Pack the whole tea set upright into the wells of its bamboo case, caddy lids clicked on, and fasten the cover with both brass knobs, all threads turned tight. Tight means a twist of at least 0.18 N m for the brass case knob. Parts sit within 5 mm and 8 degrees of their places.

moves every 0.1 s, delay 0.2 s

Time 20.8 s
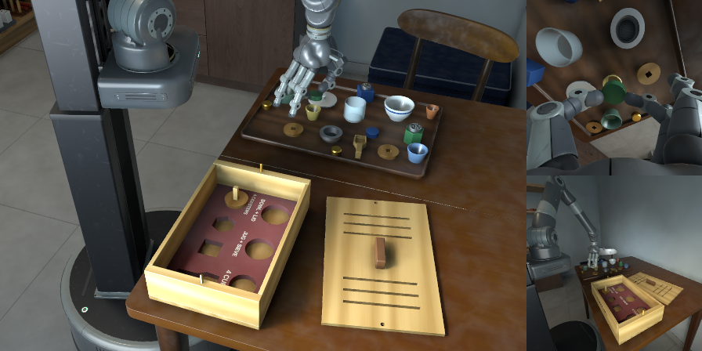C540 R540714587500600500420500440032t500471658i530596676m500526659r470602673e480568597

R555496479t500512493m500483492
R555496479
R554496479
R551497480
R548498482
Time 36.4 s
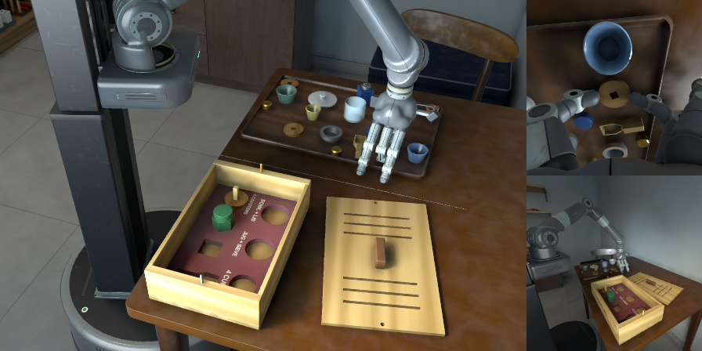C540 R584733550500600501454501411047t500464658i530624657m500534661r470625657e517597578

Rt500503498i500494505m500494498
Rt500503497i500498502r500495504
R500499500i500497502
R499490500
R497478498500499500500i500499501r500498502
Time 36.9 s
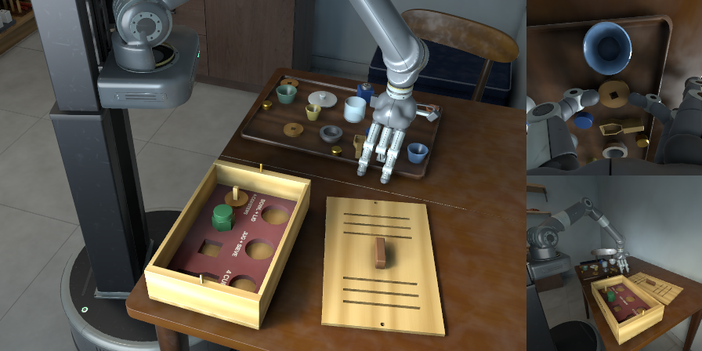C540 R584733550500600501454501411045t500464659i530618663m500532660r470617663e517597578

R489464494500496500500t500503499i500497502m500495499r500498502
R479457488500493500500t500504498m500494498r500496503
R466461481500488500500i500498501m500493498r500497502
R455469476500483501500t500505498i500496502m500492498
R448480472500480501500i500495503m500491497r500497502
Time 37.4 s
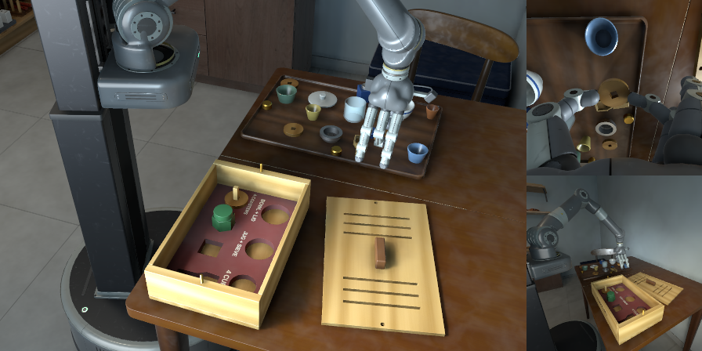C540 R578716546501600501461501408045t500464658i530613666m500532660r470613666e510585576

R445489470500479501500t500506498i500494504r500496502
R444493469500479501500t500507497i500495503m500490496r500495503
R444494469500479501500i500495503m500489496r500495503
R444494469500479501500t500508497i500495503m500488495r500495503
R444494469500479501500i500496503m500487495r500494503
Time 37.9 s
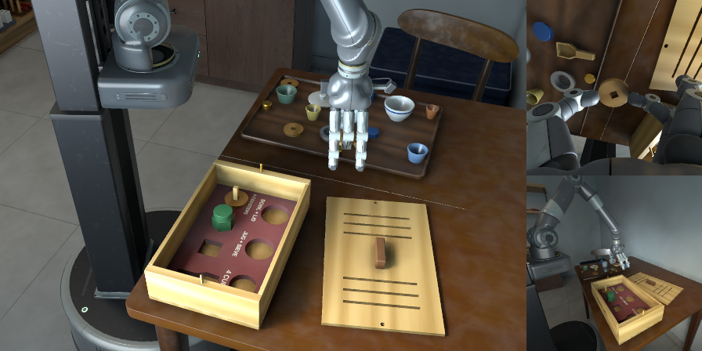C540 R549708530501600501499501400044t500464658i530607670m500532660r470608670e493566564

R444494469500479501500t500509497i500496502m500486495r500495503
R445494470500479501500i500496502m500485494r500495502
R445494470499479501500t500510496i500496502r500495502
R446495471499480501500i500496502m500484494r500495502
R450498472500482501500
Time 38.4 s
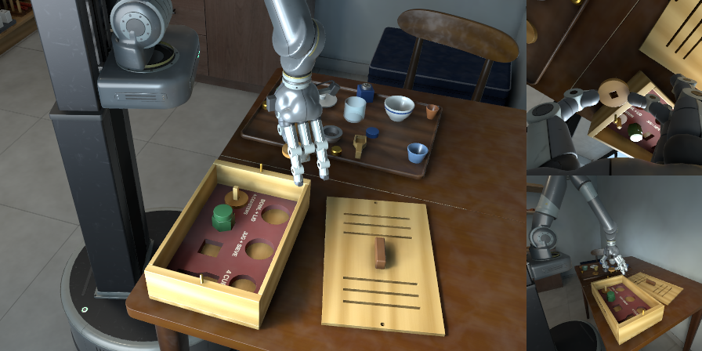C540 R518704513501600501539501408044t500464658i530600674m500532660r470600674e475556550

R455502475500483501500i500496501r500498501
R463508479500486501500
R471513483499489501500
R480518489499492501500
R488519493500495501500
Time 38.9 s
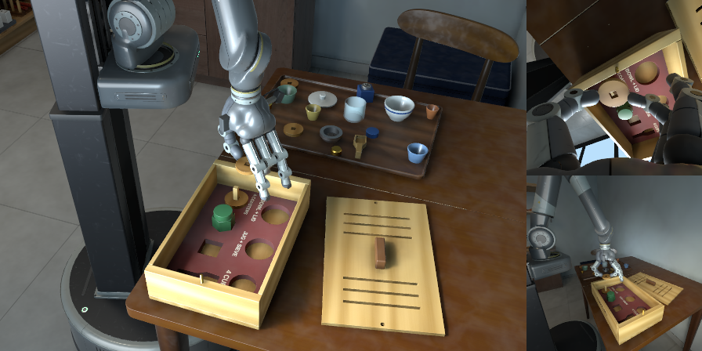C540 R494706499500600501566501425044t500464658i530595676m500532660r470596675e463553542

R494515497
R498510499
R499505500
hold
hold
